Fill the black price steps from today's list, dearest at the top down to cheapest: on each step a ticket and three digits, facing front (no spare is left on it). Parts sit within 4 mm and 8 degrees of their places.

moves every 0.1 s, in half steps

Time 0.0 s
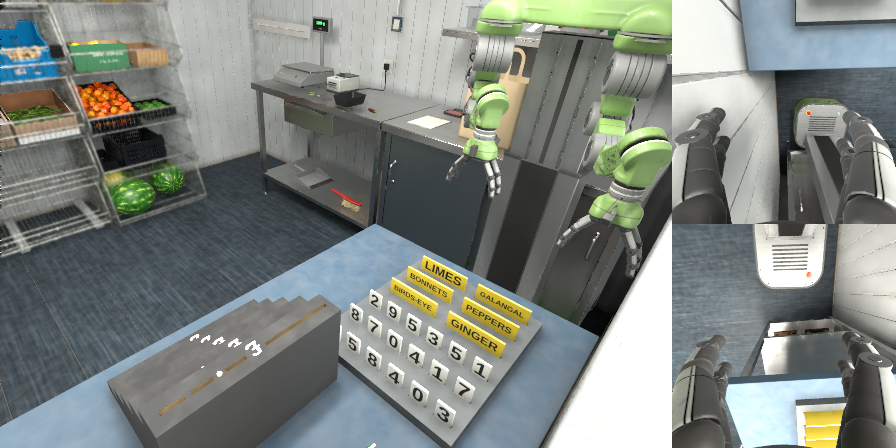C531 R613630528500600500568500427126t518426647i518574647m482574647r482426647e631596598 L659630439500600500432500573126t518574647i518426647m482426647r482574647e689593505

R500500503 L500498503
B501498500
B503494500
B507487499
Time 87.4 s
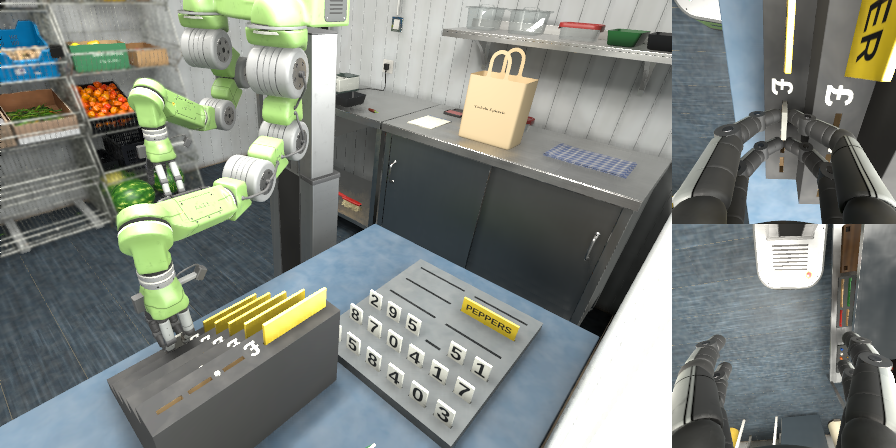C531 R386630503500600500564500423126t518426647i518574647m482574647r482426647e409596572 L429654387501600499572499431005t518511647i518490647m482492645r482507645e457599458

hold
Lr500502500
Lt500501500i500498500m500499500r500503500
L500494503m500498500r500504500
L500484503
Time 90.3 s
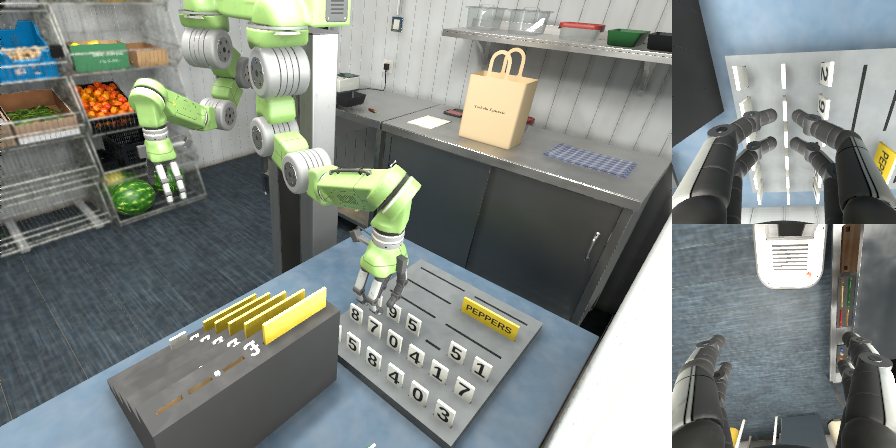C531 R387630503500600500564500423126t518426647i518574647m482574647r482426647e409596572 L531642404499600501573500568015t518516647i518484647m482484646r482515646e489597466

L503540500
L499528502498496499500
L499514502
hold
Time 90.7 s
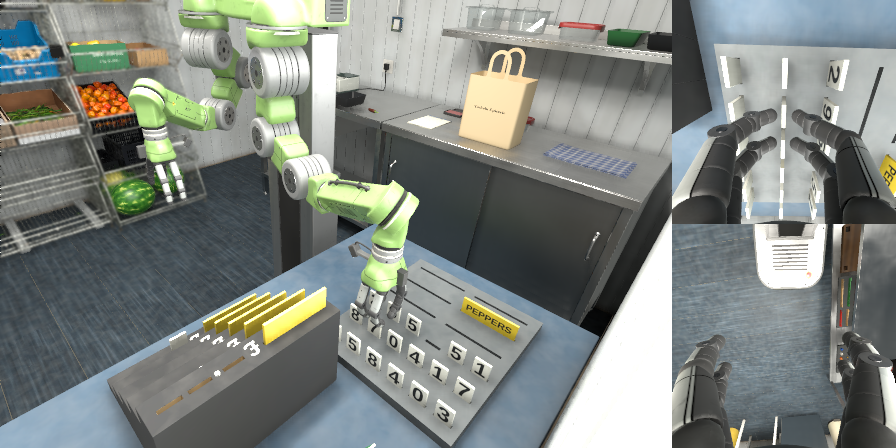C531 R387630503500600500564500423126t518426647i518574647m482574647r482426647e409596572 L531649404500600500570500572015t518516647i518484647m482484646r482515646e489601467

hold
hold
L499514502
L499528502t500498500i500501500m500502500r500499500
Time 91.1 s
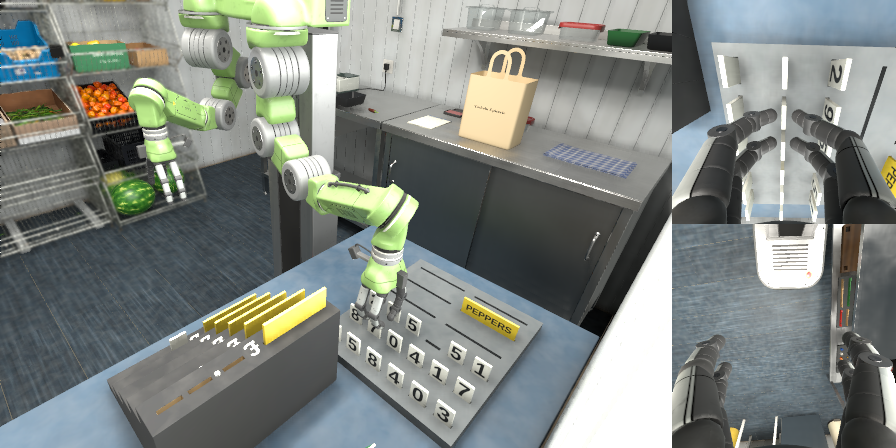C531 R387630503500600500564500423126t518426647i518574647m482574647r482426647e409596572 L531651404500600500570500571015t518516647i518484647m482484646r482515646e489601467

L500532500t500496499i500505498m500504499r500496499
L500524500500500500500t500499500i500501500m500501500r500499500
L500512503t500497499i500506499m500505499r500495499
Lt500501501i500499501m500499501r500501501
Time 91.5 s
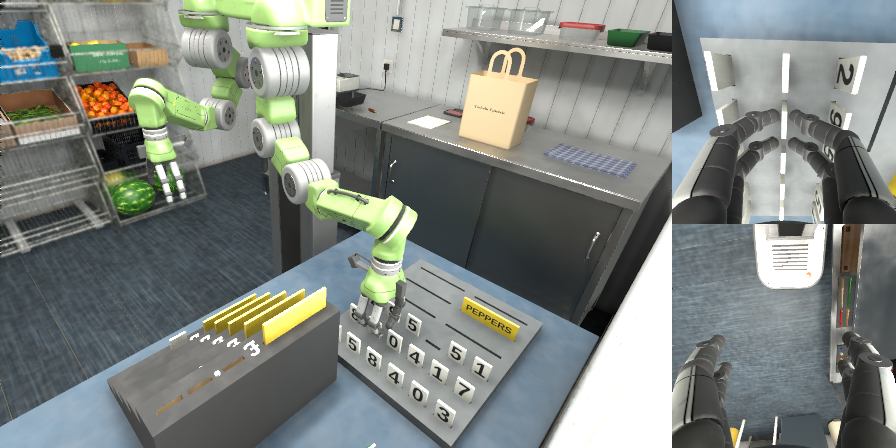C531 R387630503500600500564500423126t518426647i518574647m482574647r482426647e409596572 L532655404500600500570500571009t518513646i518488646m482487646r482512646e489603467

hold
Lt500499501i500501501m500501501r500499501
Lt500495500i500504500m500505500r500496500
Lt500494500i500505500r500495500
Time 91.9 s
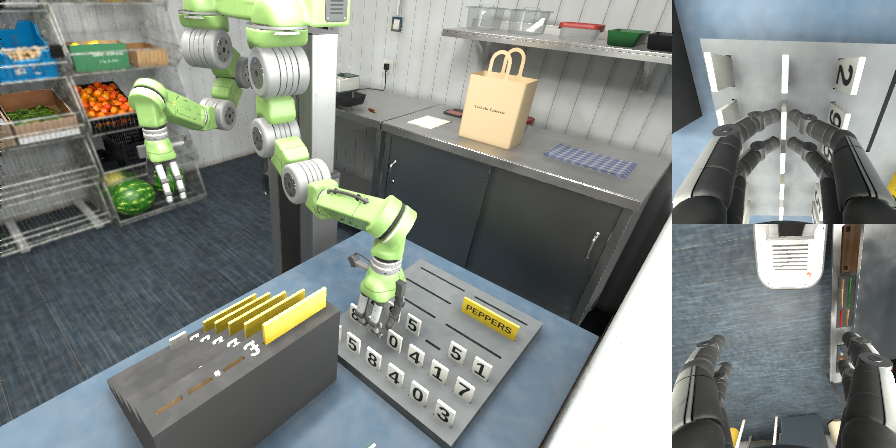C531 R387630503500600500564500423126t518426647i518574647m482574647r482426647e409596572 L532655404500600500570500571005t518511647i518489647m482489647r482511647e489603467

Lt500494500i500505500m500505500r500495500
L499500502t500499500i500501500m500505500r500495500
Lt500500499i500500499m500505500r500495500
Lt500492496i500512495m500509496r500491496
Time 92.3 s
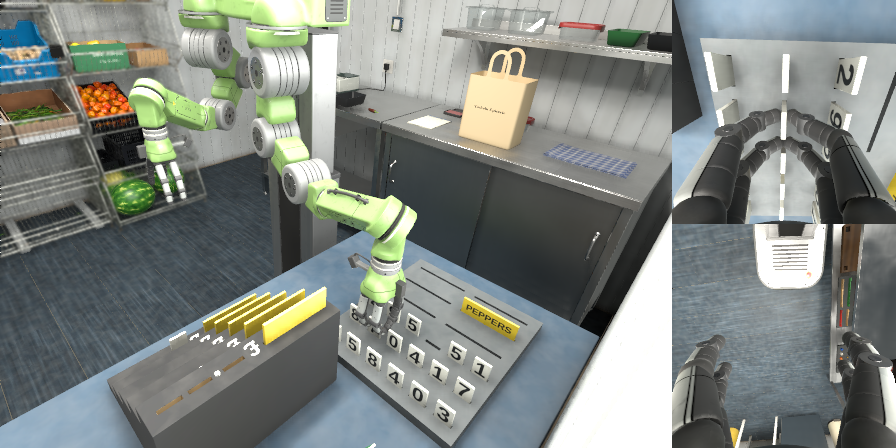C531 R387630503500600500564500423126t518426647i518574647m482574647r482426647e409596572 L531655404500600500570500571004t518510647i518490647m482493647r482507647e489603467

Lt500484493i500521490m500517490r500483490
Lt500480490i500527485m500524485r500476485
Lm500523486
Li500527485
hold
L500496503
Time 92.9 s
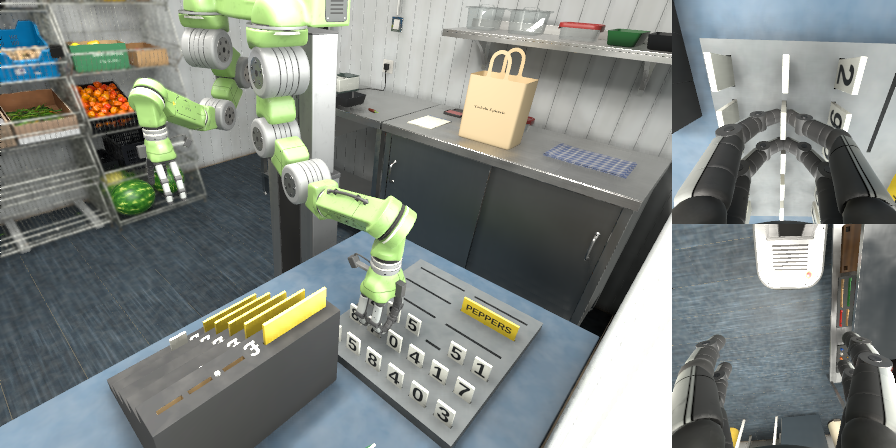C531 R387630503500600500564500423126t518426647i518574647m482574647r482426647e409596572 L531656404500600500570500571000t518507646i518491646m482495645r482505646e489604467

L500490503
L499486502
L499482502
L499482502
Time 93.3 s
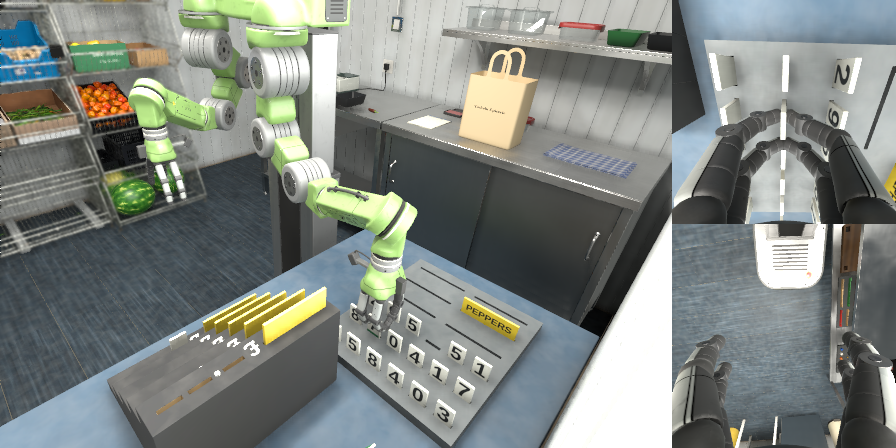C531 R387630503500600500564500423126t518426647i518574647m482574647r482426647e409596572 L531653404500600500570500571000t518507646i518491646m482495645r482505646e489603467

L500482503
L500482503
L499478502
L499476502
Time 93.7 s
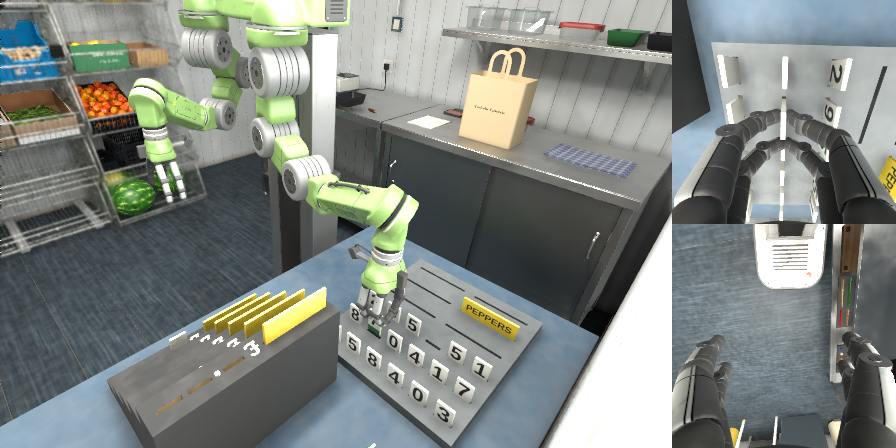C531 R387630503500600500564500423126t518426647i518574647m482574647r482426647e409596572 L531649404500600500570500571000t518507646i518491646m482495645r482505646e489601467

L499484502
hold
hold
hold
L500474503496502492500
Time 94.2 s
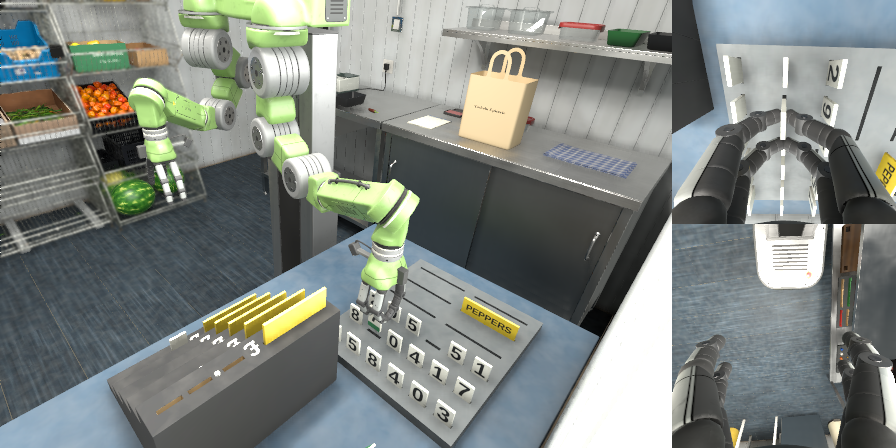C531 R387630503500600500564500423126t518426647i518574647m482574647r482426647e409596572 L531647404500600500570500571000t518507646i518491646m482495645r482505646e489600466

L502450504492504481500
L499434504487508472500
L493430505485510465500
L483420502485512458500
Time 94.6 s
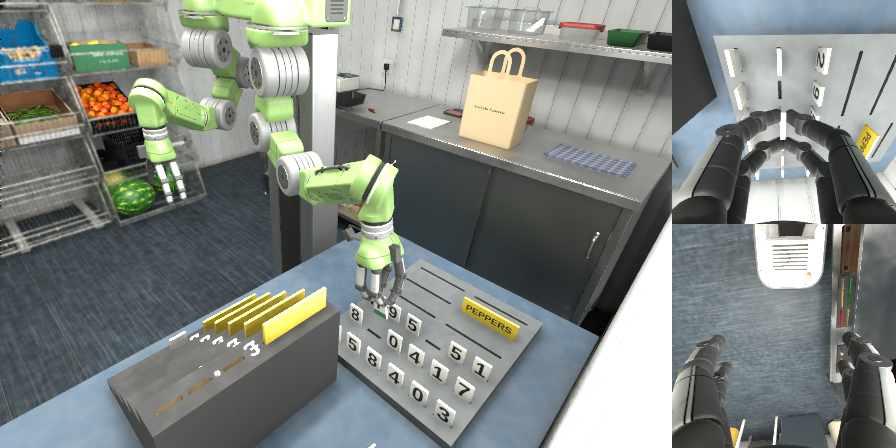C531 R387630503500600500564500423126t518426647i518574647m482574647r482426647e409596572 L532635404519598491573492568000t518507646i518491646m482495645r482505646e483601472

L471414498486514453500
L451416494489514450500e460524527
L432422492491514450500e463526524
L416434490496514453500
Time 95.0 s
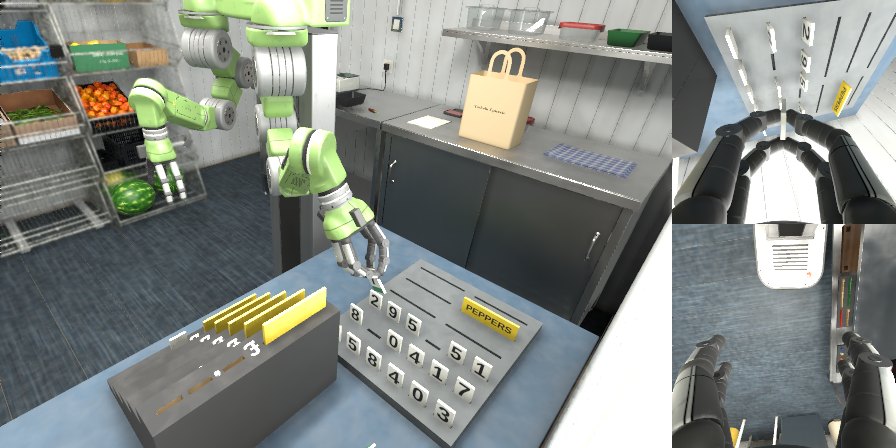C531 R387630503500600500564500423126t518426647i518574647m482574647r482426647e409596572 L523617402551584479573471562000t518507646i518491646m482495645r482505646e475606478

L406448487499514456500
L399464486502516458500
L396472486504516463500
L393482487507516465500
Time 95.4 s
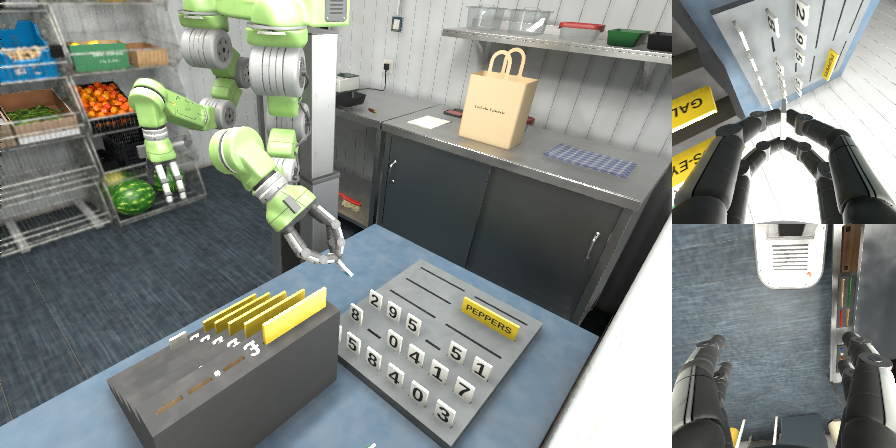C531 R387630503500600500564500423126t518426647i518574647m482574647r482426647e409596572 L503608399571565473567449554000t518507646i518491646m482495645r482505646e469608480

L393490487509516469500
L392500485513516474500
L393504484516518477500
L394510485518520481500
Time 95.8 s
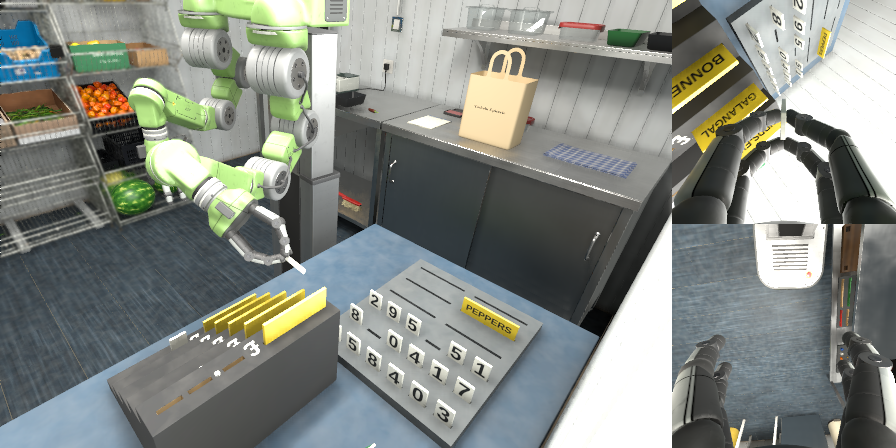C531 R387630503500600500564500423126t518426647i518574647m482574647r482426647e409596572 L480606395580552469560431540000t518507646i518491646m482495645r482505646e462607476

L396514486520522485500
L396520486522524489500
L398522488523524493500
L398528488524526499500
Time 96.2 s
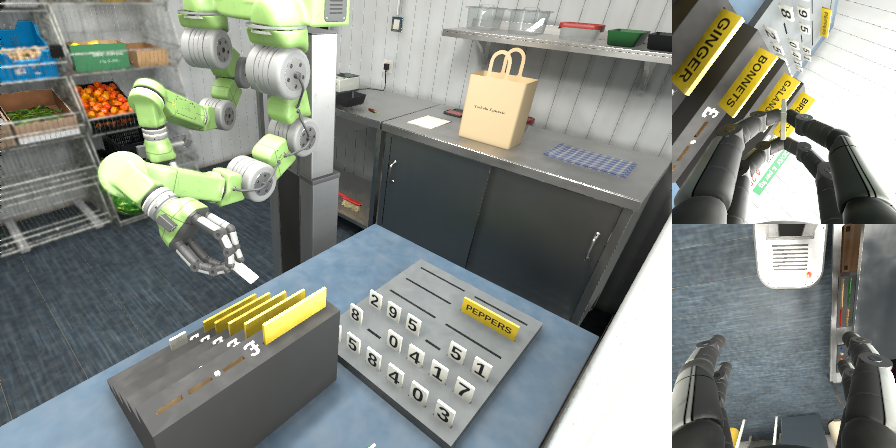C531 R386630503500600500564500423126t518426647i518574647m482574647r482426647e409596572 L457610392579549463558421519000t518507646i518491646m482495645r482505646e453605471

L400532487526530503500
L403538487527532508500
L408542488528534512500
L412550486528536517500
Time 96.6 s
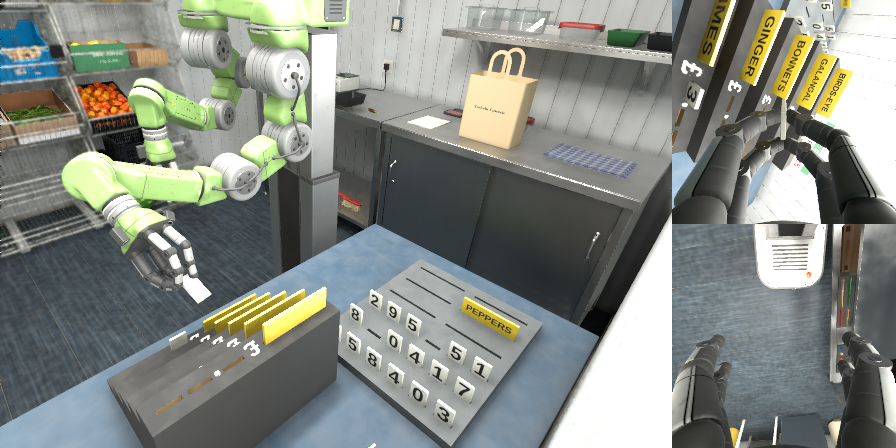C531 R386630503500600500564500423126t518426647i518574647m482574647r482426647e409596572 L436618389568559457562422491000t518507646i518491646m482495645r482505646e446602468

L417558485529538521500
L429566487529540525500
L442570487528540530500
L463572486524538531500
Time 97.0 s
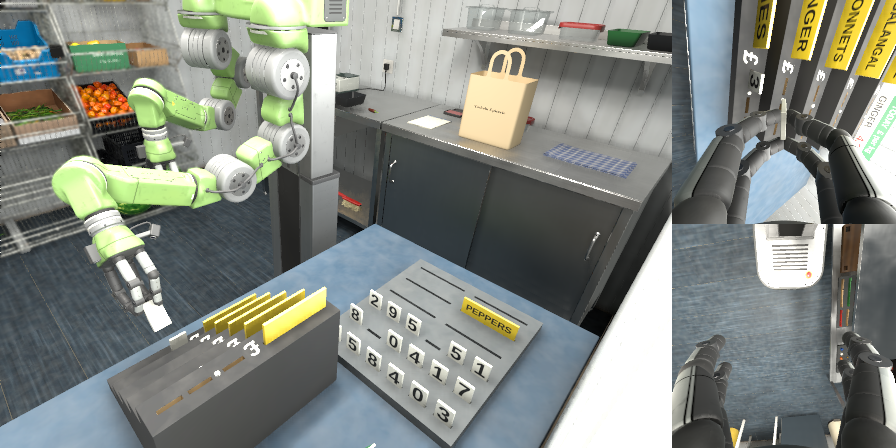C531 R386630503500600500564500423126t518426647i518574647m482574647r482426647e409596572 L419632385545577455566438459000t518507646i518491646m482495645r482505646e444603466

L480568487522534530500
L496558489517528526500
L502548491513520523500
L505538494508514516500
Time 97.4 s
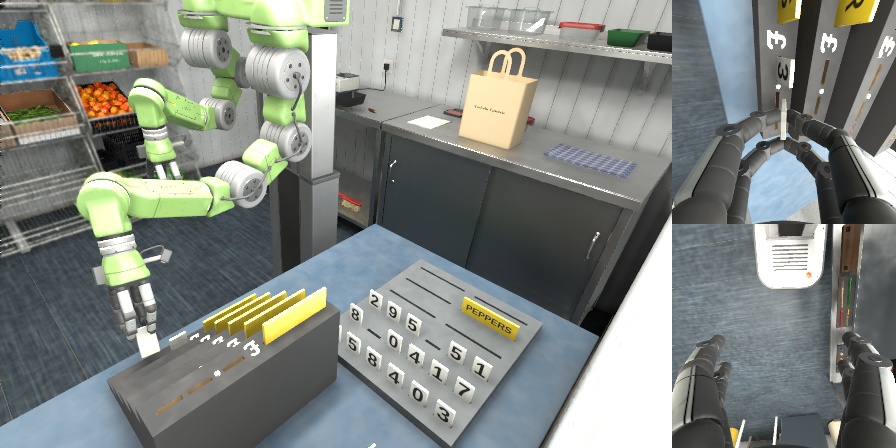C531 R387630503500600500564500423126t518426647i518574647m482574647r482426647e409596572 L416645383521589459566456438000t518507646i518491646m482495645r482505646e450607467

L507526495505508509500
L506514499
hold
hold
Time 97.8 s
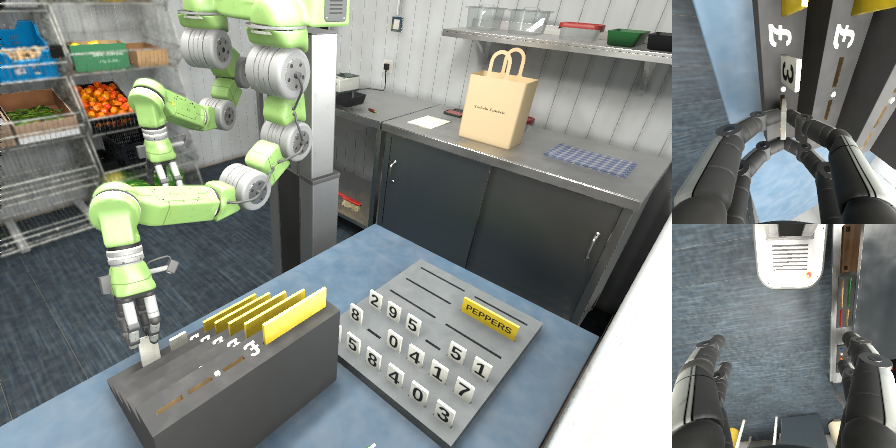C531 R386630503500600500564500423126t518426647i518574647m482574647r482426647e409596572 L416649382515591461565461435000t518507646i518491646m482495645r482505646e452609467

hold
L503502500
L504506501500500503500
L503508505
L501504508503500502500
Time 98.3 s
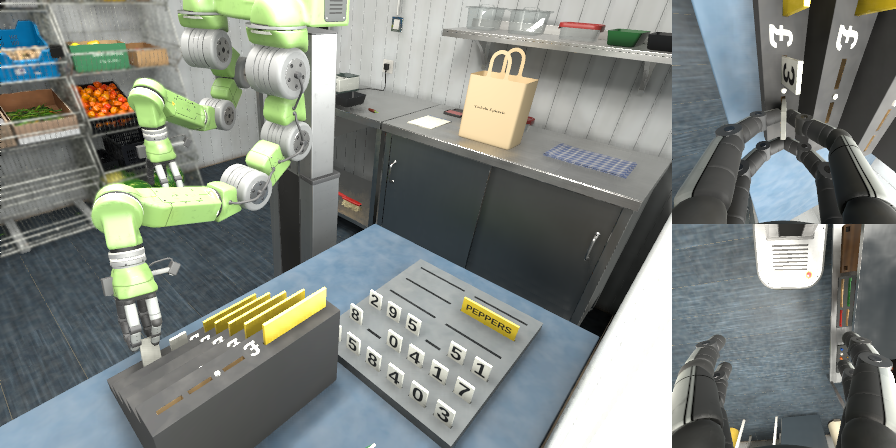C531 R386630503500600500564500423126t518426647i518574647m482574647r482426647e409596572 L417650382514591461566462435000t518507646i518491646m482495645r482505646e452609468

L504500501513498506500
L509498492527496511500
L511500483534496515500
L510504477537496514500
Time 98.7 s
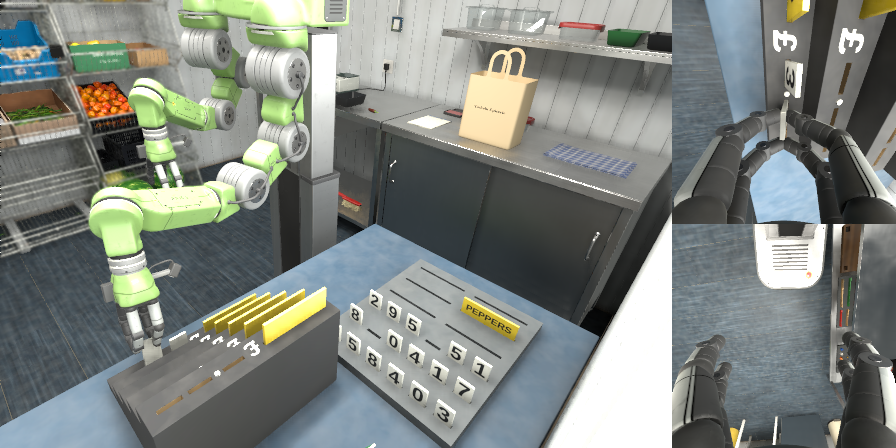C531 R386630504500600500564500423126t518426647i518574647m482574647r482426647e409596572 L418651381509597476569477431000t518507646i518491646m482495645r482505646e451605461

L511512476538496513500
L509518479534498512500
L507512488521500509500
hold
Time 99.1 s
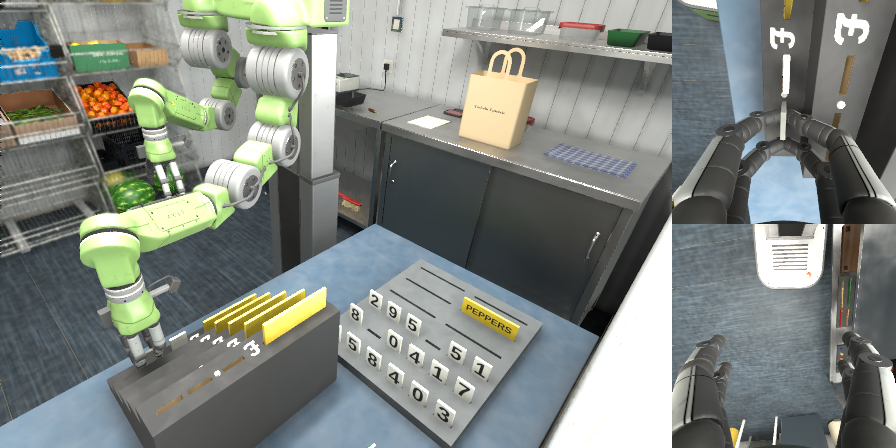C531 R386630503500600500564500423126t518426647i518574647m482574647r482426647e409596572 L419654377501600499571499430000t518507646i518491646m482495645r482505646e450597448

hold
hold
hold
hold
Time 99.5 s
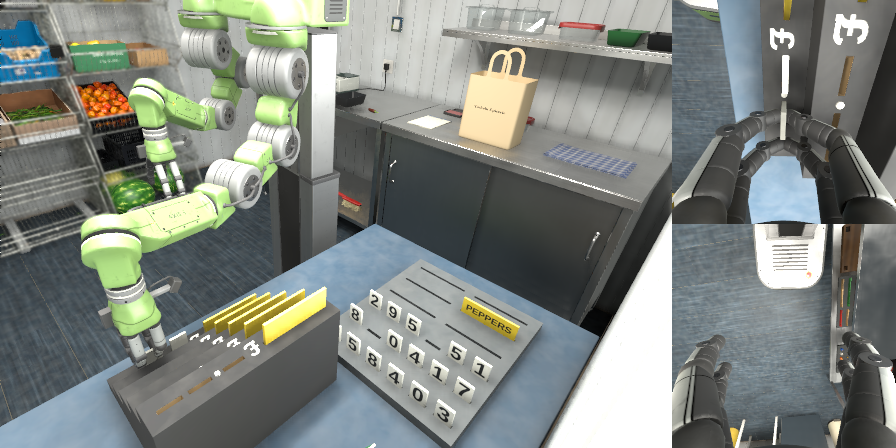C531 R387630503500600500564500423126t518426647i518574647m482574647r482426647e409596572 L419654377500600500571500430000t518507646i518491646m482495645r482505645e451598448

Lt500491496i500515493m500512494r500488494
Lt499500500i500501500m500501500r500499500
Lt500501500i500499500m500499500r500501500
Lt500501500i500498500m500499500r500501500
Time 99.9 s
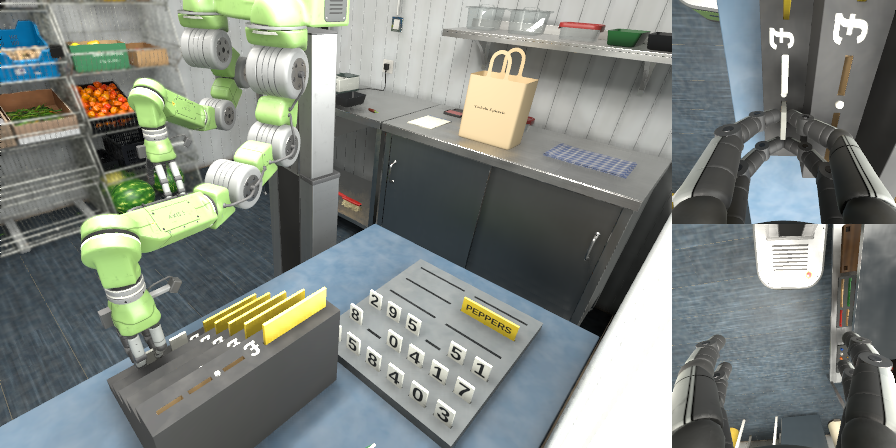C531 R387630503500600500564500423126t518426647i518574647m482574647r482426647e409596572 L420653377500600499571499430004t518509647i518489647m482493646r482507646e451597448

L500500503t500501499i500498499m500498499r500502499
Lt500502499i500498499m500498499r500502499
Lt500503500i500497500m500497500r500503500
Li500498500m500498500
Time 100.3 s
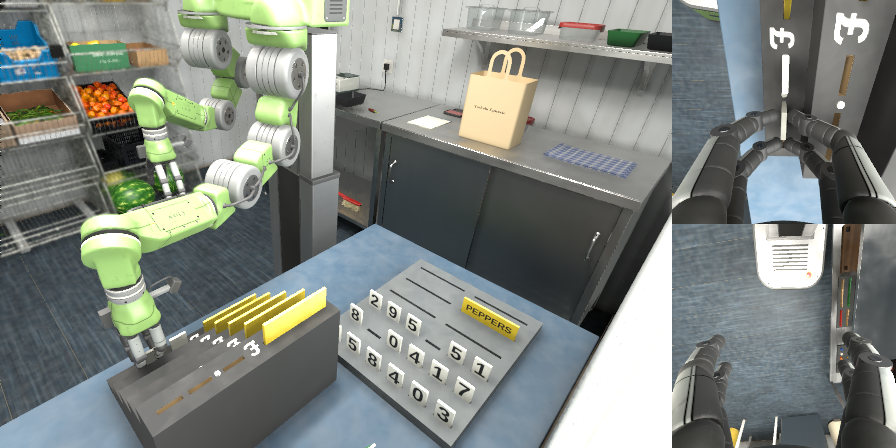C531 R386630503500600500564500423126t518426647i518574647m482574647r482426647e409596572 L419654377500600499571499430008t518511646i518487646m482491645r482508645e451598448

L500496503t500503500i500498500m500496500r500506501
L499492504i500499500m500496501r500508501
L503476502498498499500t500503500i500498500m500495501r500510501e500500500
L512454497497494500500t500503500m500496501r500506501
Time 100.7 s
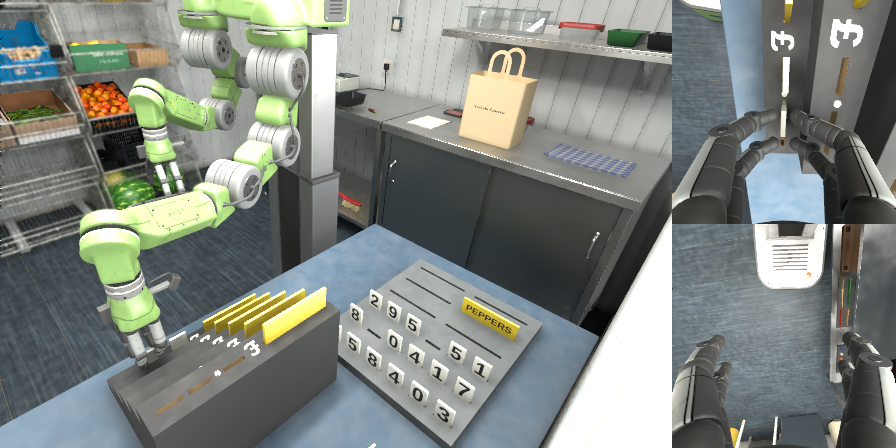C531 R386630503500600500564500423126t518426647i518574647m482574647r482426647e409596572 L420650377501600499572499430013t518514646i518485646m482486646r482516646e451598448

L530434491490490503500r500502500
L552422485482482506500r500499500
L571420485479476507500m500499500
L581420485481474508500
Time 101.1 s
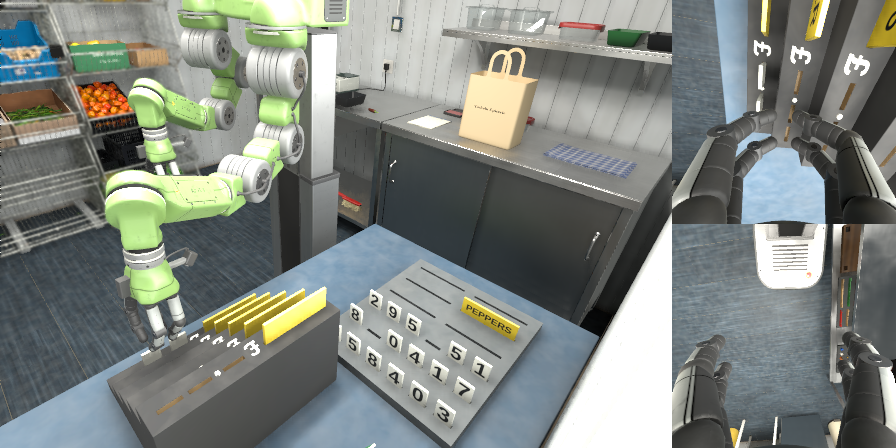C531 R387630503500600500564500423126t518426647i518574647m482574647r482426647e409596572 L432635374497599486581494442016t518516646i518484646m482484647r482517646e456596451

L584424485483474509500
L587426487484474510500
L590430490487474510500
L593434492488472511500
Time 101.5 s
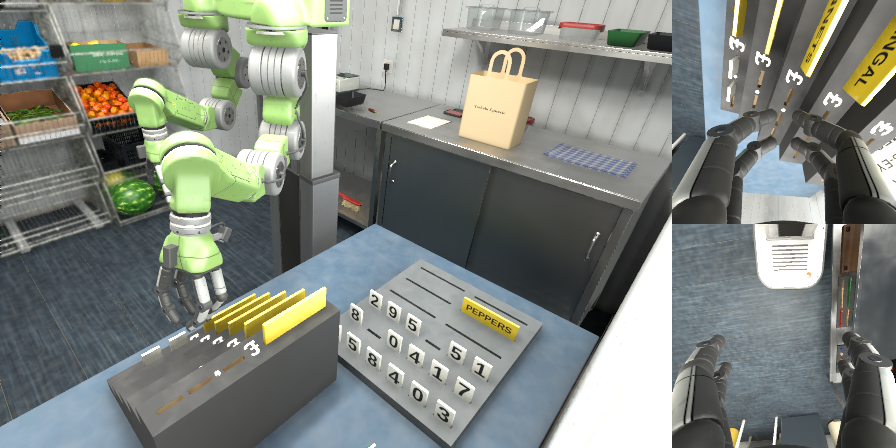C531 R387630503500600500564500423126t518426647i518574647m482574647r482426647e409596572 L450619370493596474591495459016t518516646i518484646m482484647r482516646e464593455

L598438496491472511500
L601444501493472509500
L603450502494472511500
L605454507497472510500
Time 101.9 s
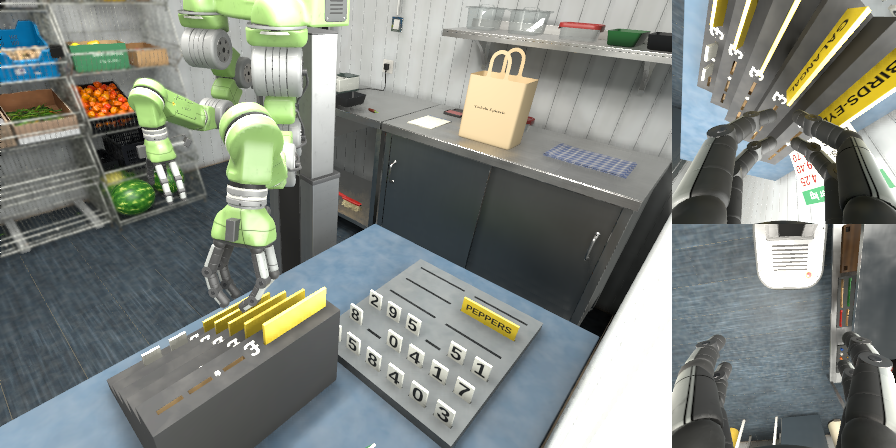C531 R387630503500600500564500423126t518426647i518574647m482574647r482426647e409596572 L472608370491594468598502479016t518516646i518484646m482484647r482516646e472589456

L607460513500472510500e540480498
L609468517503472510500e541490497
L611478522503470510500e542492498
L610490529504470508500
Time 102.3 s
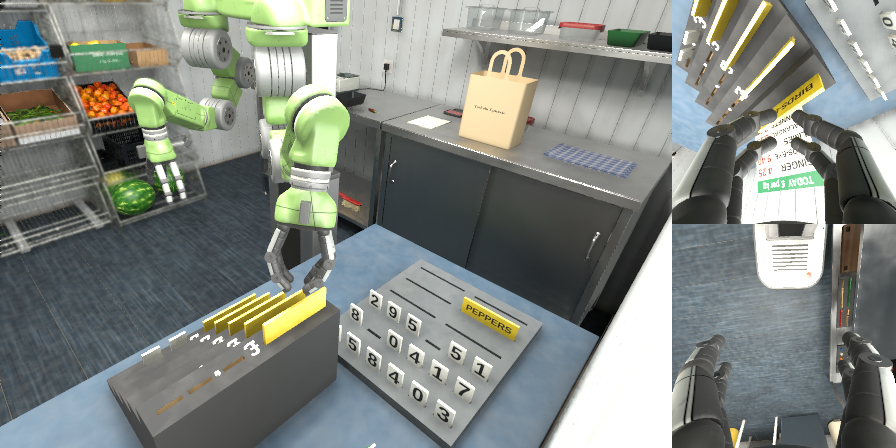C531 R387630503500600500564500423126t518426647i518574647m482574647r482426647e409596572 L495603373491594467600510500016t518516646i518484646m482484647r482516646e481586456

L608502535507470508500
L605514538509470507500
L600528541511468506500
L596542543512468504500
